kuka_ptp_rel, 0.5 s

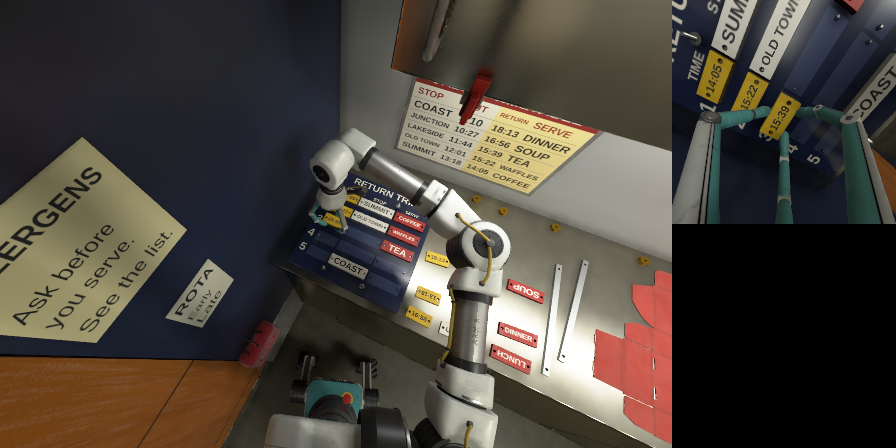R joints 114 14 -90 72 -80 96 79, 610 55 40, 0 0 -100, -94 35 0, 40, tips 0 -29 199, 21 13 199, -22 13 199. Torso joints 202. Base. Camera 215 3 820, 45 5 -89, 10 -99 0

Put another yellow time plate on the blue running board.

PTP_REL {A1 -0.90, A2 0.12, A3 -0.55, A4 0.82, A5 -0.91, A6 -1.03, A7 0.51}
GRIP(25.4)
